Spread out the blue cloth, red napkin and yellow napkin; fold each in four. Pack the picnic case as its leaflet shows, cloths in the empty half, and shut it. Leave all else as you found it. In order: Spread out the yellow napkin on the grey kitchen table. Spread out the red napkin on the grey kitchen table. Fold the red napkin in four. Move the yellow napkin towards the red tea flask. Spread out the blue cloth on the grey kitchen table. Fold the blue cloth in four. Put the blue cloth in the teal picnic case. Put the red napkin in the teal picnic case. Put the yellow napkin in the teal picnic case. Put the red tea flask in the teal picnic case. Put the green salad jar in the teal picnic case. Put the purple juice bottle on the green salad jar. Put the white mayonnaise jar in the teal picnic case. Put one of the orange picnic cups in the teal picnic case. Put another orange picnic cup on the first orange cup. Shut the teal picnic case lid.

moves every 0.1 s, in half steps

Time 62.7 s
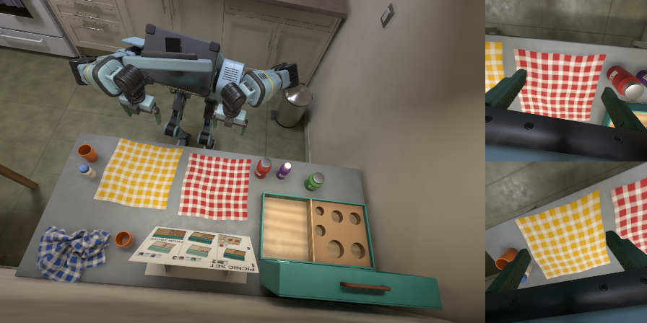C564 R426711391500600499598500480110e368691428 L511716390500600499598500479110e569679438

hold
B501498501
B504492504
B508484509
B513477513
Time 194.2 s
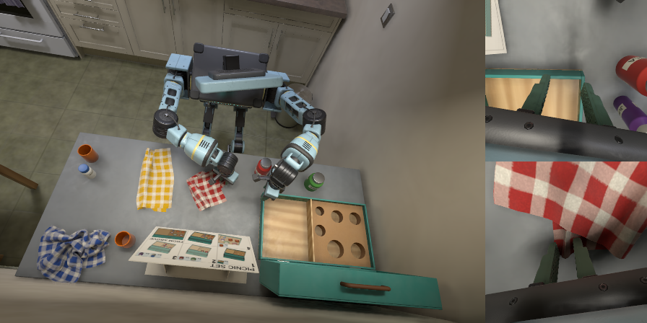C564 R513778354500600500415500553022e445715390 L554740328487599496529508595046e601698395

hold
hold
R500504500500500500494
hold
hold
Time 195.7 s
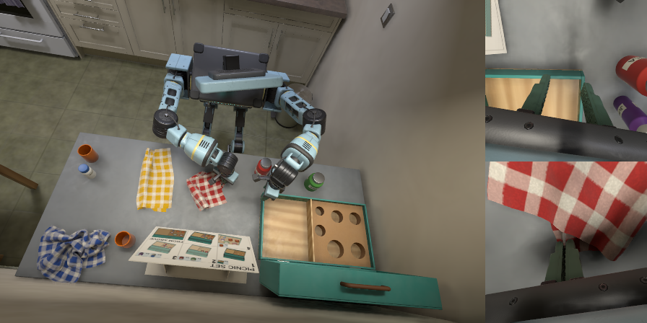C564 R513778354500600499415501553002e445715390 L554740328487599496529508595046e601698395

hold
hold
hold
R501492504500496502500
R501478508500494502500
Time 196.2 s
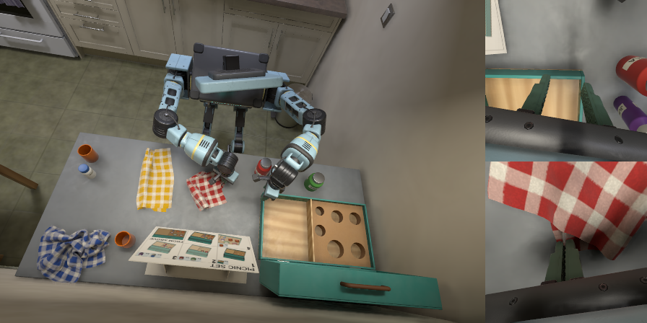C564 R513777354500600500414500552002e445715390 L554740328487599496529508595046e601698395

R504466511500492500500
R506462511502492500500
R504464509502492500500
R503470507500492500500
R503482506
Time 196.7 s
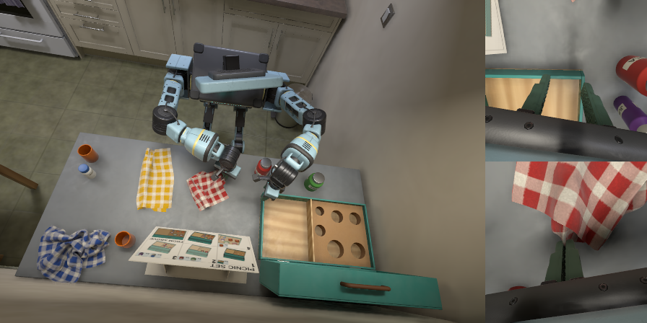C564 R514768356500600500411500546002e445711391 L554740328487599496529508595046e601698395

hold
hold
hold
R498500502500498500500
R499502506500494500500
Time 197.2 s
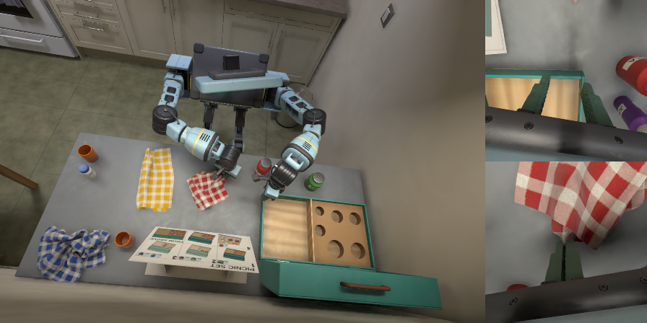C564 R514768357500600500410500545002e445710391 L554740328487599496529508595046e601698395

R499502514500488500500
R500502520500484500500
R499502527500480500500
R498504533500474500500
R498506541500468500500
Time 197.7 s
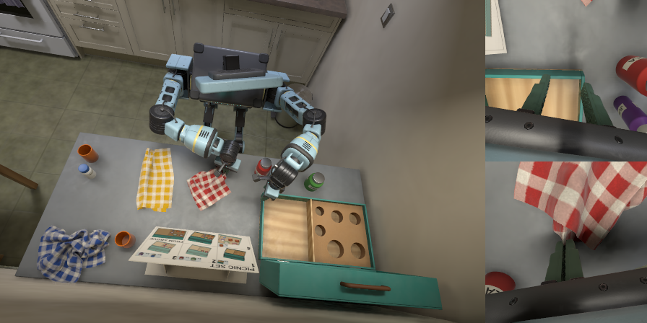C564 R514769364500600499404500527002e442710391 L554740328487599496529508595046e601698395

R498506545502466500500
R496506543502464500500
R494504542500464500500
R489504541500464500500
R484500536502464500500
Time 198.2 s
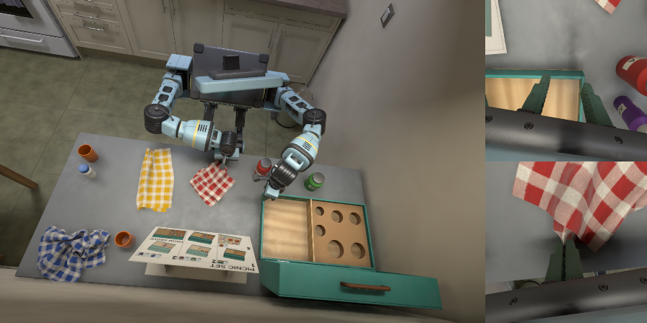C564 R512770375500600500400500494002e437710392 L554740328487599496529508595046e601698395

R477498531502464500500e472496505
R473498528500464500500
R470498526500464500500
R468496524500464500500
R468496522500462500500
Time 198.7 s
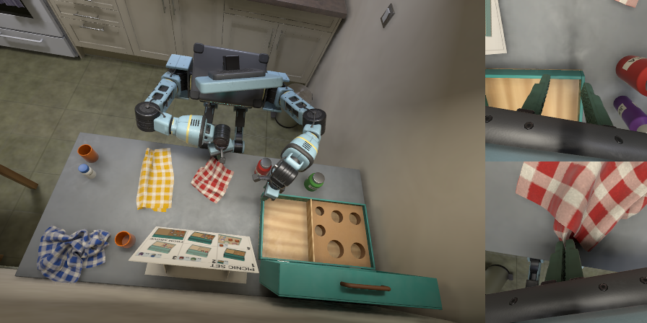C564 R504769383500600500408500461002e428710393 L554740328487599496529508595046e601698395

R468494522502462500500
R467494520502464502500
R467496520500464502500
R465494519500464500500
R462492513500464500500
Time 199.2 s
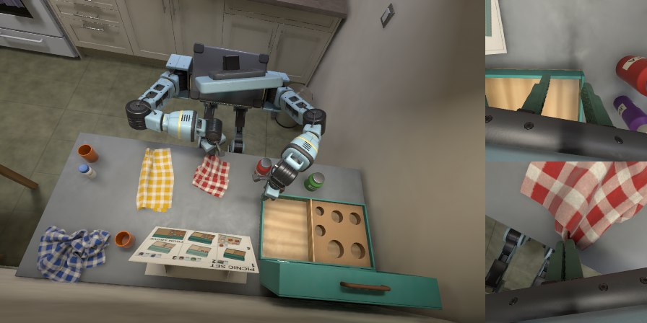C564 R495768388500600500427500432002e419711395 L554740328487599496529508595046e601698395

R459490510500464500500
R458490506500464500500e461498518
R458490502502464500500
R456488502502464500500
R456488502500464500500
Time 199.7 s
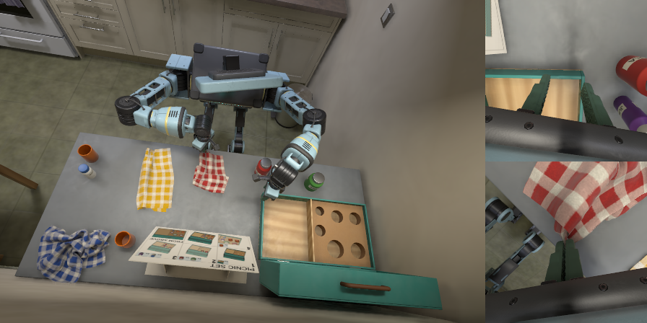C564 R484765389501600500453500412002e408712400 L554740328487599496529508595046e601698395

R453488501500464502500
R455488500500464502500
R456488502500464500500
R460490502500468500500
R464490501500472500500
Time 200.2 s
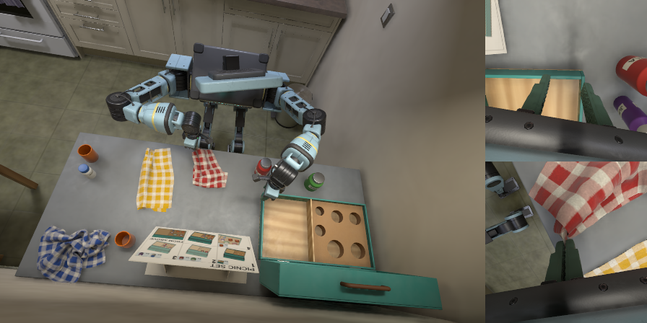C564 R472762389500600500483500401002e398715406 L554740328487599496529508595046e601698395

R471492499500476500500
R478494500500480500500e483496516
R486496501500488500500e490496510
R490496500500492500500
hold
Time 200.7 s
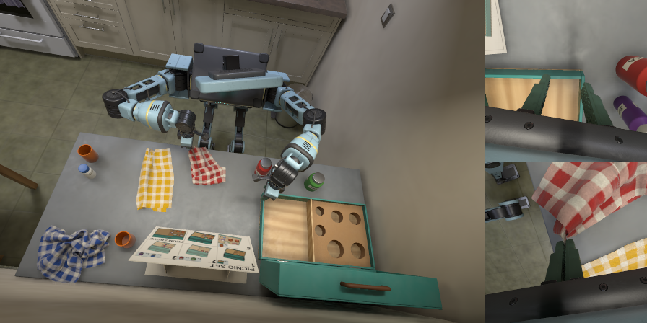C564 R467760389500600500497500400002e393715410 L554740328487599496529508595046e601698395

hold
hold
hold
R504492497498500498500
R507482493493498497500
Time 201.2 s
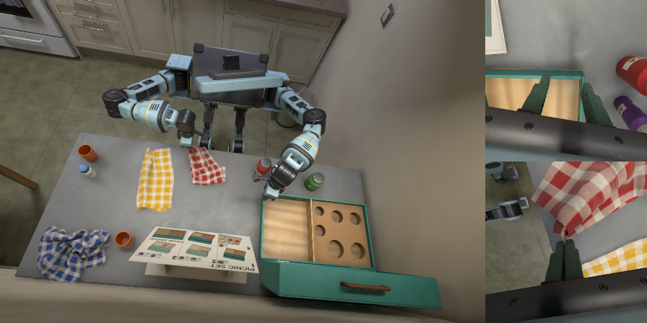C564 R468759389501600499497499400002e393715410 L554740328487599496529508595046e601698395

R513466483487498494500
R519450474482496491500
R526434467477494488500
R530422464473494487500
R531416461471494487500e511462506
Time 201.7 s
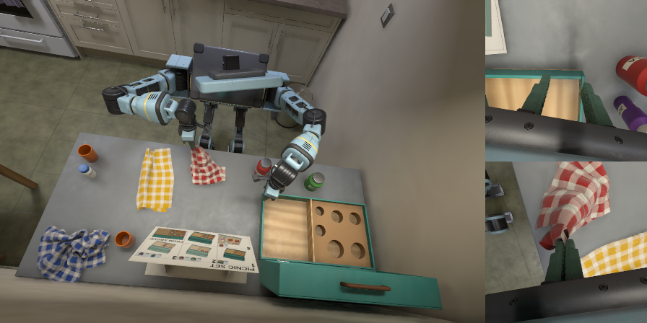C564 R474743381511597480500479402002e395709410 L554740328487599496529508595046e601698395

R529416462471494485500
R527416462471494485500
R527414460471494485500
R525414461471494487500
R524414463471494487500
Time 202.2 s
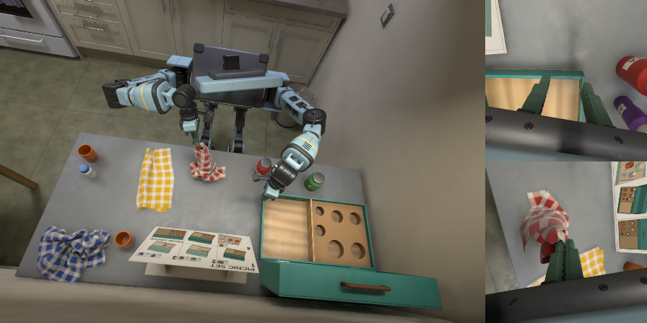C564 R481720371524586456501454411002e398702411 L554740328487599496529508595046e601698395

R522412463471494487500e511494494
R520412464473494487500
R518412464473494487500
R520410466471494487500
R520410466471494487500e517492493
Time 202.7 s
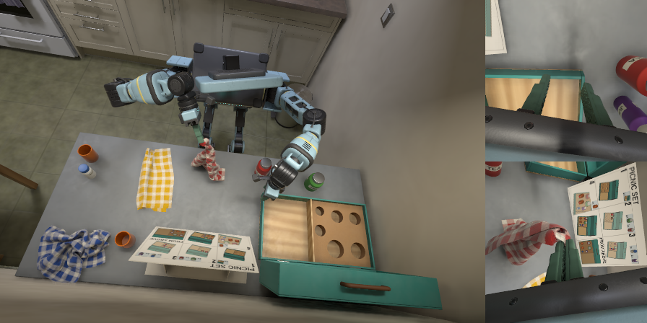C564 R487696362537569438500433426002e401698410 L554740328487599496529508595046e601698395

R520410466471494487500e520500486
R520412464473494487500
R518412466473494487500
R517420470475494486500
R514434477478496490500
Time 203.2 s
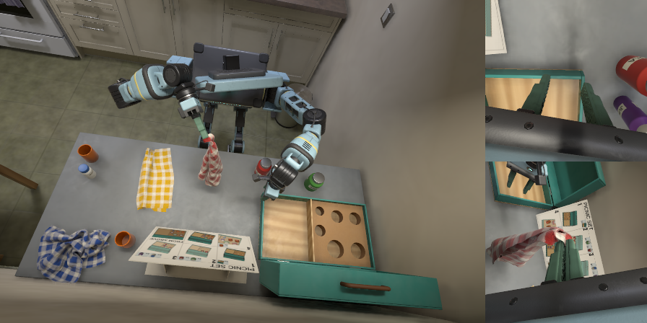C564 R491673353547548426495418443002e407696408 L554740328487599496529508595046e601698395

R509454484484496493500
R504472489491498496500
R501488494
hold
hold
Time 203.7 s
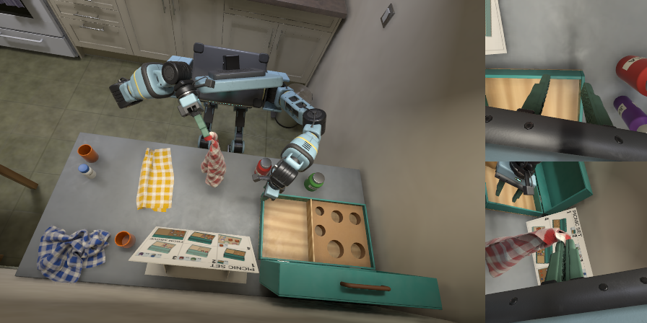C564 R492668351549543424493415448002e409695407 L554740328487599496529508595046e601698395

hold
R500500500
hold
hold
hold
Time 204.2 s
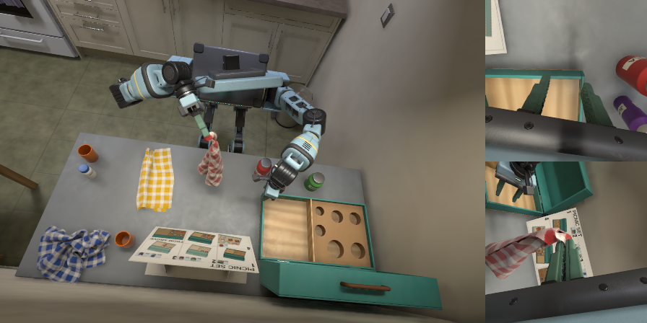C564 R492668351549543424493415448002e409695407 L554740328487599496529508595046e601698395

hold
hold
hold
hold
hold
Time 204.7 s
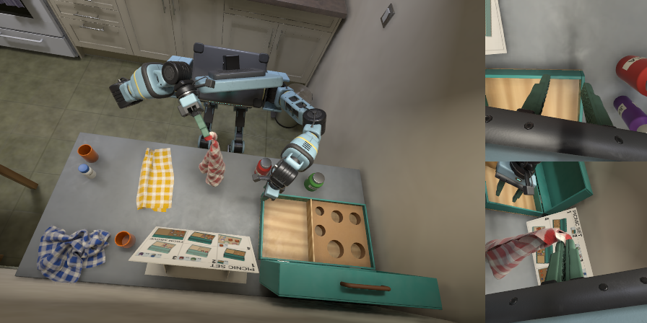C564 R492668351549543424493415448002e409695407 L554740328487599496529508595046e601698395

hold
hold
hold
hold
hold
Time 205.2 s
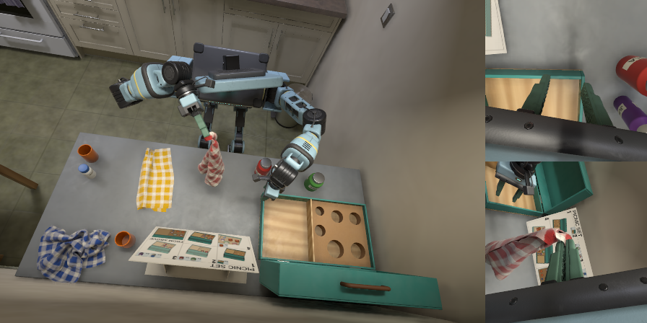C564 R492668351549543424493415448002e409695407 L554740328487599496529508595046e601698395

hold
hold
hold
hold
hold
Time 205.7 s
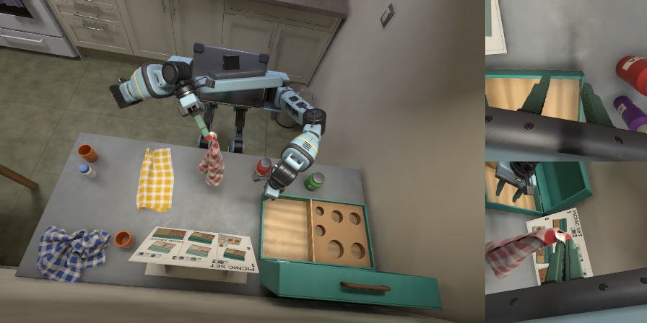C564 R492668351549543424493415448002e409695407 L554740328487599496529508595046e601698395

hold
hold
hold
hold
hold
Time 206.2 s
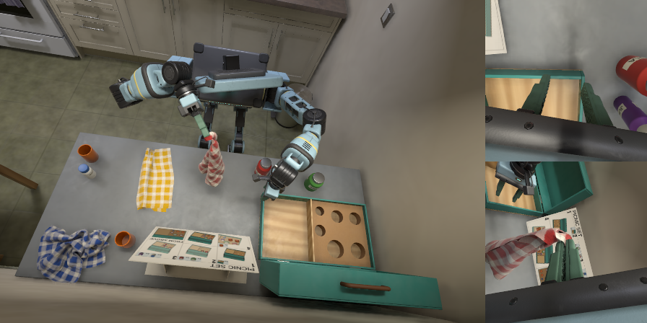C564 R492668351549543424493415448002e409695407 L554740328487599496529508595046e601698395

hold
hold
hold
L497500505501498504500
L492500510500496508500
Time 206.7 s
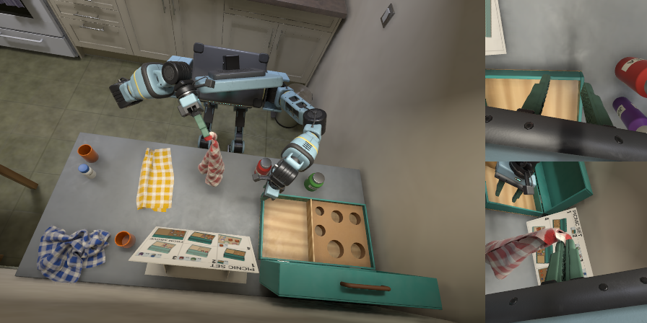C564 R492668351549543424493415448002e409695407 L553740329485599496528508596046e601698395

L483500517501492516500e527512505
L476500525504488522500e538524507
L473502532505488526500
L471502532505486528500
L469500532505486528500
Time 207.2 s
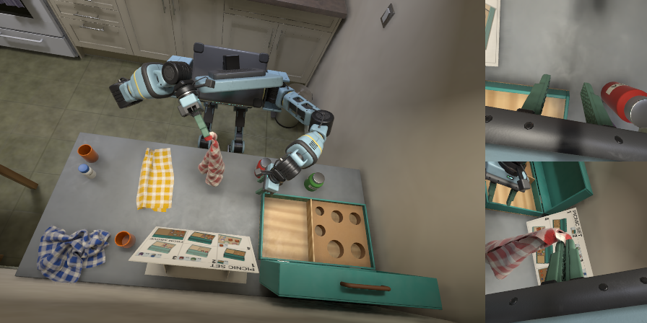C564 R492668351549543424493415448002e409695407 L547740336465594497515509598046e611702398

L469500532505486528503
L469500532505486528500
L471500532505486528500
L471500532505486528500
L471500532505486528500
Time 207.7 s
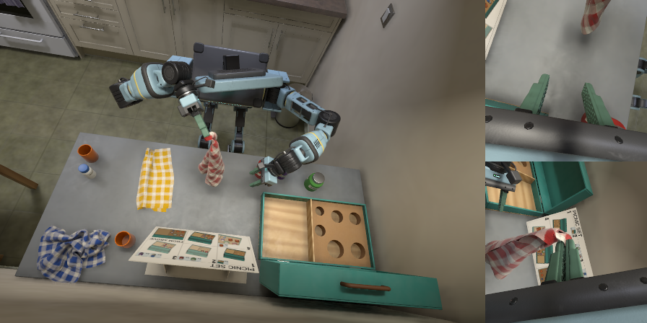C564 R492668351549543424493415448002e409695407 L539740344443582495500507600049e621707402

L471498532505488528500
L473498532503488528500
L475498529503486528500
L477498527505488526500
L481498520503492518500
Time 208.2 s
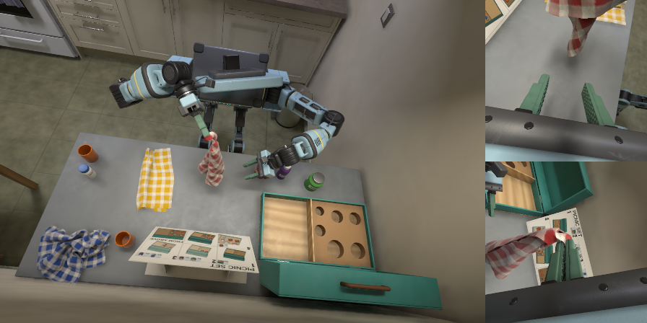C564 R492668351549543424493415448002e409695407 L532740352426567490488501599049e630713408

L488500512502494512500
L495500505
hold
hold
hold
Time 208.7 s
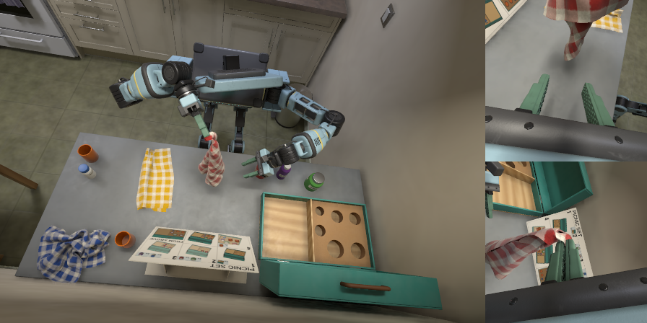C564 R492668351549543424493415448002e409695407 L531740353424564489486500599049e631715409

L497494505499498504500
L492486512498494511500e513500514
L490478520495490517500e521498525
L486470525492488524496
L486466525493486526500
